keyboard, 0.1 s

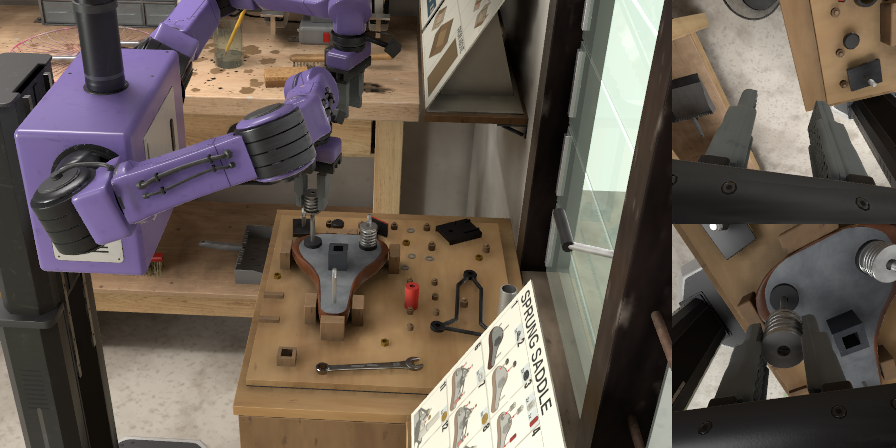R -37 841 1430, 0 100 1, 95 1 -32, 30. L 29 757 1650, 0 100 0, -49 0 -87, 44. Base. Camera 1793, 0 53 85, 100 -1 0

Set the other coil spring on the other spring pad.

R> f8 x6
